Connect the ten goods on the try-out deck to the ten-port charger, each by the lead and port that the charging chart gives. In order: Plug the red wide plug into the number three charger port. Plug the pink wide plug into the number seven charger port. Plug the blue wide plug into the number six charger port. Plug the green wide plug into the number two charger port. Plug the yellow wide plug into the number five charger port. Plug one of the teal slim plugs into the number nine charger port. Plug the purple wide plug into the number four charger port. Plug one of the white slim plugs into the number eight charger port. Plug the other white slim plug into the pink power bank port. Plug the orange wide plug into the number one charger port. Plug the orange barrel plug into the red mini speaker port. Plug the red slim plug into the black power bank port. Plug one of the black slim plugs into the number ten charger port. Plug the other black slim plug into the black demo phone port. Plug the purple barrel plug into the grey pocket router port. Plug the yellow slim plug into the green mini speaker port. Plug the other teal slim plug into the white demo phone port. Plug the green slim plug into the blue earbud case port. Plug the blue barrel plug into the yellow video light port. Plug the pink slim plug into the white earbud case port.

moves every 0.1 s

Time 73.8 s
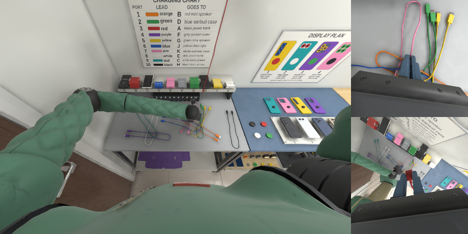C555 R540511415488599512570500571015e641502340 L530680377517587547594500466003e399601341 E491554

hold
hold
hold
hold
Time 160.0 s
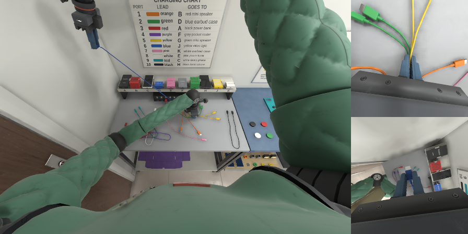C555 R410567393475597502508500600015e548504371 L534685380517599501506500400003e421650311 E491554

hold
hold
hold
hold
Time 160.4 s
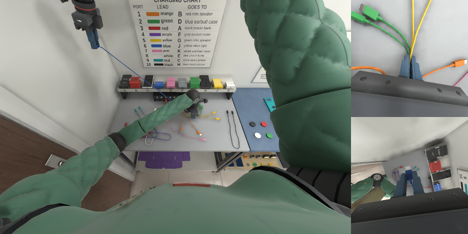C555 R410567393475597502508500600015e548504371 L534685380517599501506500400003e421650311 E491554

hold
hold
hold
hold
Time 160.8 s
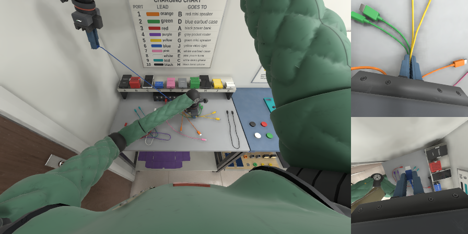C555 R410567393475597502508500600015e548504371 L534685380517599501506500400003e421650311 E491554

hold
hold
hold
hold
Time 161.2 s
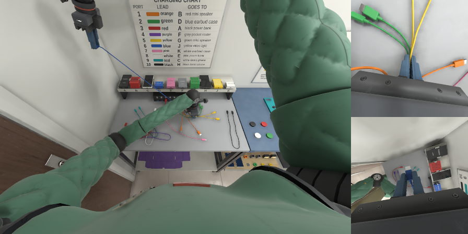C555 R410567393475597502508500600015e548504371 L534685380517599501506500400003e421650311 E491554

hold
hold
hold
hold
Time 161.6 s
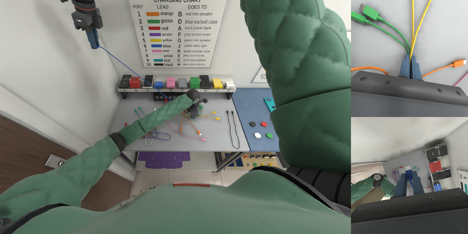C555 R410567393475597502508500600015e548504371 L534685380517599501506500400003e421650311 E491554

R501510498
R504523497
R506530497e501520507
R507530498e501518506
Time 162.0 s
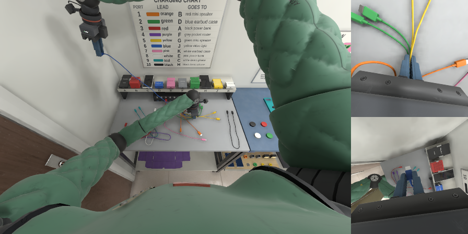C555 R411577392474597502508500600015e549508372 L534686380517598501506500400003e421650311 E491554

R507531496
R508532495
R509530495
R510531495e503519505
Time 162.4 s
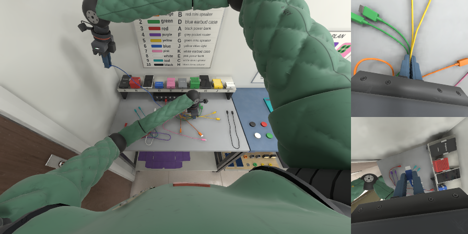C555 R415591391474597502508500600015e552515374 L534686380517598501506500400003e421650311 E491554

R509530494
R509530493
R510530492
R511529492e503518504
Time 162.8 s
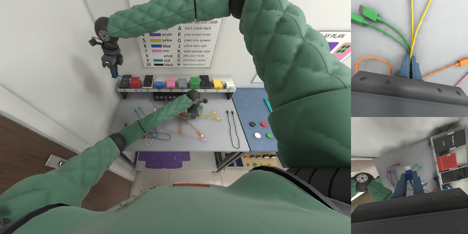C555 R419604388474597502508500600015e555520375 L534686380517598501506500400003e421650311 E491554

R511529492
R511529492
R510527492
R509522493e501516503
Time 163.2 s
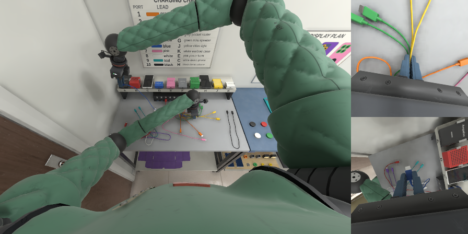C555 R423617386474597502508500600015e558526377 L534686380517598501506500400003e421650311 E491554

R505513495500500499500
hold
hold
hold
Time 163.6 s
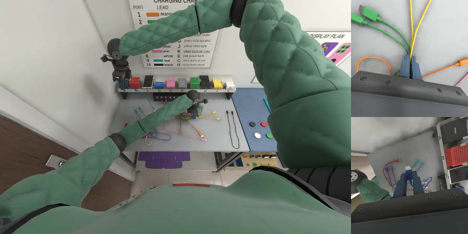C555 R424619385475597502508500600015e558527377 L534686380517598501506500400003e421650311 E491554

hold
hold
R499499499
hold
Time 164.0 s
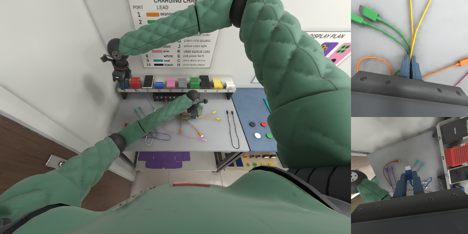C555 R424619385475597502508500600015e558527377 L534686380517598501506500400003e421650310 E491554

R499498498
R499498498
hold
L500497499500500500527
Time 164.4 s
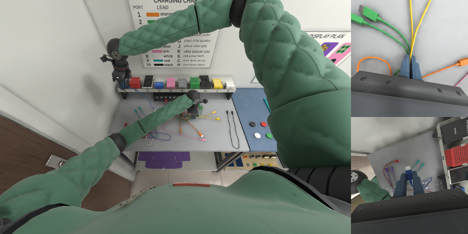C555 R424619385475597502508500600015e557527377 L534686380517598501506500400003e421650311 E491554

L499488499
L497477499
L493467499500501502500
L489463498500501504500
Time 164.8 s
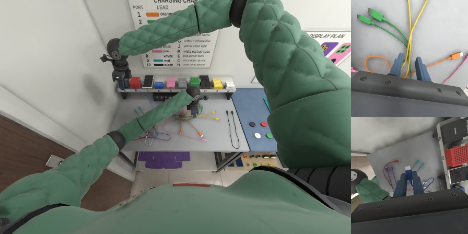C555 R424619385475597502508500600015e557527377 L532676380516599501505500400030e420648313 E491554

L486461498500501506500
L485463498499501507500
L486468498499501506500e492478521
L488473498500501505500e487474523
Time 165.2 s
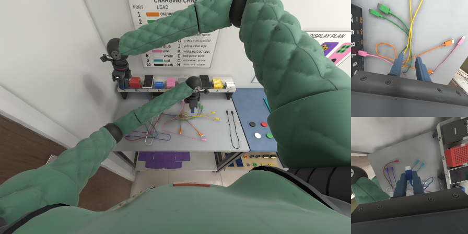C555 R424619385475597502508500600015e557527377 L526661379507600500504500400030e417640320 E491554

L492484499e490481515
hold
L499498498
hold
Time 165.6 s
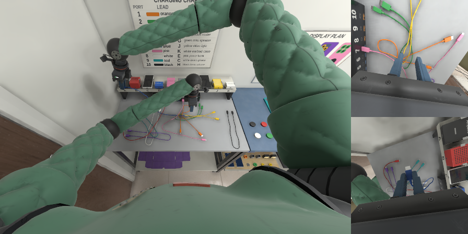C555 R424619385475597502508500600015e558527377 L525659379505600500504500400030e414636323 E491554

hold
hold
L518488495499496498486e506483515
L536476491497492495500e512470527
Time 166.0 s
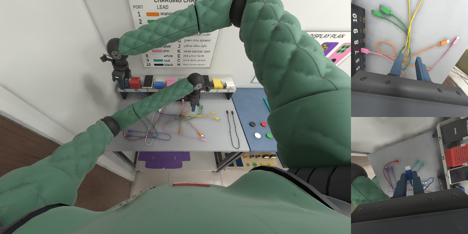C555 R424619385475597502508500600015e558527377 L530656378508600500507499400030e415633325 E491554

L544469488496490493500e522478522
L545470485496490492500
L544470482495490491500
L542471480494490490500
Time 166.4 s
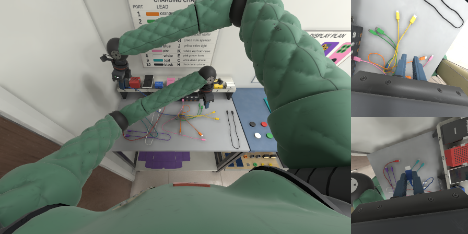C555 R424619385475597502508500600015e557527376 L548644372520598495522490403016e425629331 E491554

L546468475491487485500
L551465471489485479500
L545472469488484475500
L537480469490484471500
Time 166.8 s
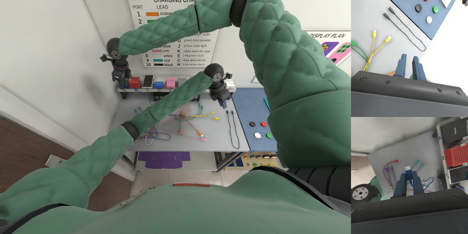C555 R424619385475597502508500600015e557527377 L568631360551585488536466413016e439640323 E491554

L522493474495484469500e490549449
L510502477499484469500e466540453
L501504485501489479500e467523471
Le484508488
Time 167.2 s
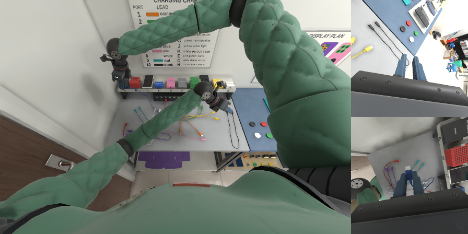C555 R424619385475597502508500600015e557527377 L573631353578562499537452420016e432656306 E491554

hold
hold
L500500498500500500500
hold
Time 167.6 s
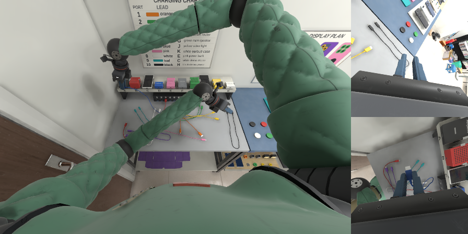C555 R424619385475597502508500600015e557527377 L573632353578562499536452420016e430656305 E491554

hold
hold
Le508507492
Le519515481
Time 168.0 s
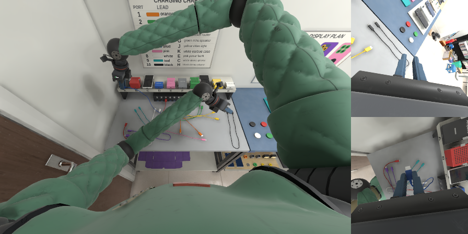C555 R424619385475597502508500600015e558527377 L573632353579562498536452420016e432658303 E491554

Le526519476
Le528517475
Le529516474
L500498499e530513475
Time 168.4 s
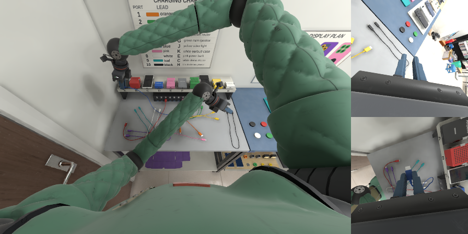C555 R424619385475597502508500600015e557527377 L573632353579562498536452420016e444665292 E491554

Le531512475
Le521507484
hold
L499499499
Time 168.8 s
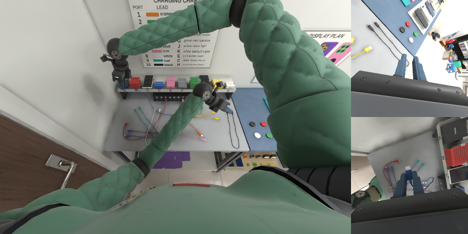C555 R424619386475597502508500600015e557527377 L573632353579562498536452420016e452669285 E491554

hold
hold
hold
L488503495502493494500
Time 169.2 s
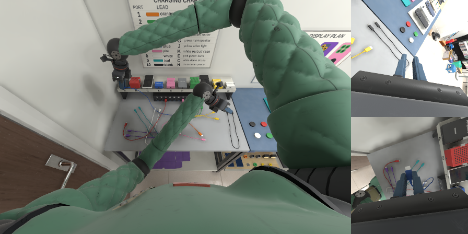C555 R424619385475597502508500600015e557527377 L573632353579561500537452420016e452669285 E491554

L475508492503486488500
L466516488507481487500
L462521486511478488500e475528417
L456524484515476492500e474524406
